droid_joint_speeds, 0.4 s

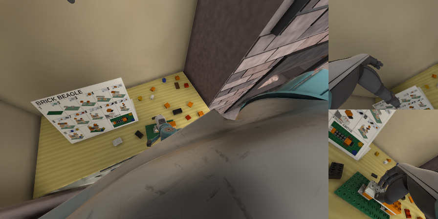R joints 0 25 -57 116 -32 -84 83, 300 -125 794, 9 0 -100, 94 -34 9, 20, tips 15 24 124, 23 57 122, 6 60 122. L joints 107 -5 -56 63 50 -107 54, 540 -29 1324, 0 0 -100, -100 0 0, 96, tips 15 12 123, 21 -106 124, 4 -106 125. Torso joints 379. Base. Camera 97 -32 1417, 40 -25 -88, -53 -85 0

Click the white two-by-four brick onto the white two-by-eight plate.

[0.00, 0.01, 0.01, 0.05, 0.00, -0.04, -0.03, 0.95, 0.000, 0.000, 0.000, 0.000, 0.000, 0.000, 0.000, 0.000, 0.000, 0.00, 0.00, 0.00, 0.01, 0.00, -0.01, 0.01, 0.00, 0.000, 0.000, 0.000, 0.000, 0.000, 0.000, 0.000, 0.000, 0.000, 0.000, 0.000, 0.000, 0.000]
